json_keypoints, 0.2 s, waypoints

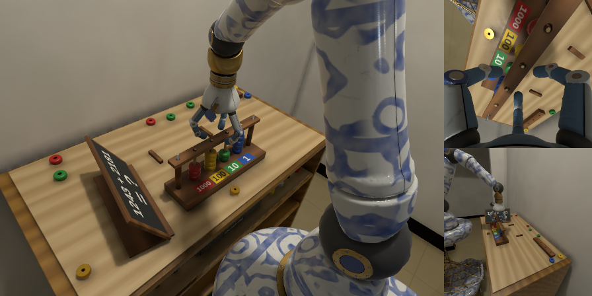R 447 -120 137, -1 0 -100, 100 -1 -1, 56, tips 0 -36 137, 31 18 137, -31 18 138. Base. Camera 75 305 570, 49 -59 -64, -71 -70 10
{"arm": {"points": [448.3, -119.7, 257.0, 408.8, -119.4, 137.5, 484.5, -119.9, 136.5], "thumb": [0.0, -35.9, 136.8], "index": [31.0, 18.2, 137.3], "middle": [-30.7, 18.3, 137.6]}, "base": [0.0, 0.0, 0.000]}

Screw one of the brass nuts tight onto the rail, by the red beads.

{"arm": {"points": [448.4, -119.7, 279.4, 408.9, -119.3, 159.9, 484.8, -119.8, 158.9], "thumb": [0.0, -36.1, 136.5], "index": [30.9, 18.5, 137.5], "middle": [-30.4, 18.5, 137.0]}}
